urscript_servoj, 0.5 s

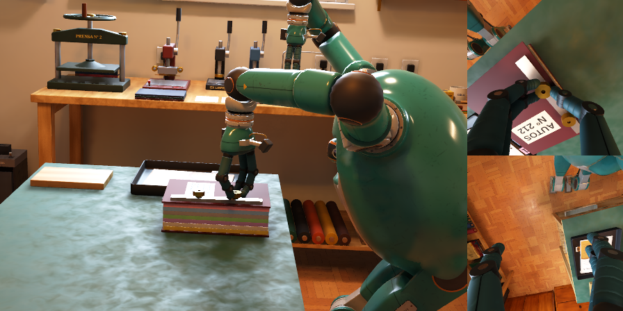R joints 136 89 -54 125 136 -112 -10, 309 -226 281, 0 0 -100, 0 100 0, 126, tips 0 -75 146, 12 74 147, -12 74 147. L joints 98 118 -62 133 110 -84 -76, 349 364 97, 1 0 -100, 46 89 0, 13, tips 0 15 144, 12 -15 145, -12 -15 145. Torso joints 367. Base. Camera 79 1731 538, 19 -95 -25, -98 -21 5
servoj([2.3751, 1.5493, -0.9427, 2.1823, 2.3808, -1.9512, -0.1725]) # right
rq_move(0) # right
set_thumb([0.000, -0.075, 0.146]) # right
set_index([0.012, 0.074, 0.147]) # right
set_middle([-0.012, 0.074, 0.147]) # right
servoj([1.7160, 2.0652, -1.0837, 2.3299, 1.9252, -1.4619, -1.3228]) # left
rq_move(229) # left
set_thumb([0.000, 0.015, 0.144]) # left
set_index([0.012, -0.015, 0.145]) # left
set_middle([-0.012, -0.015, 0.145]) # left
set_torso([0.367])
set_base([0.000, 0.000, 0.0000])

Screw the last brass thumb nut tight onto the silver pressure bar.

servoj([2.3746, 1.5511, -0.9423, 2.1830, 2.3811, -1.9510, -0.1736]) # right
servoj([1.7040, 2.0519, -1.0620, 2.3303, 1.9255, -1.4700, -2.4029]) # left
rq_move(255) # left
set_thumb([0.000, -0.015, 0.126]) # left
set_index([0.012, 0.009, 0.134]) # left
set_middle([-0.012, 0.009, 0.133]) # left
set_base([0.000, 0.000, 0.0001])
